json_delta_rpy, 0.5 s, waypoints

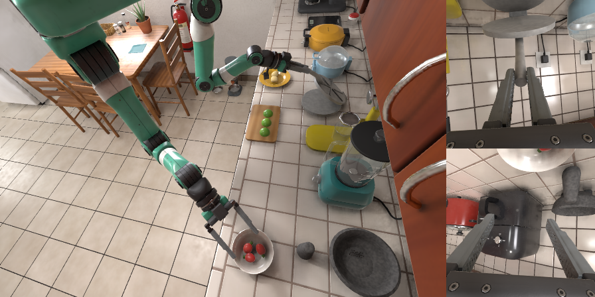R 534 -201 188, 84 0 -54, 0 100 0, 80. L 238 488 230, 58 70 -42, -77 64 0, 18. Base. Camera 639 -251 823, -50 29 -82, 66 73 -14

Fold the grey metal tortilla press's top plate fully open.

{"right": {"position": {"x": 1.1, "y": 0.9, "z": 0.4}, "rotation": {"roll": 0.0, "pitch": -0.1, "yaw": 0.0}}, "left": {"position": {"x": 79.6, "y": 94.3, "z": 72.2}, "rotation": {"roll": 8.7, "pitch": -7.3, "yaw": -0.5}, "grip": 0.00}, "base": {"forward": 0.1, "left": 0.1, "turn_left": 0.0}}
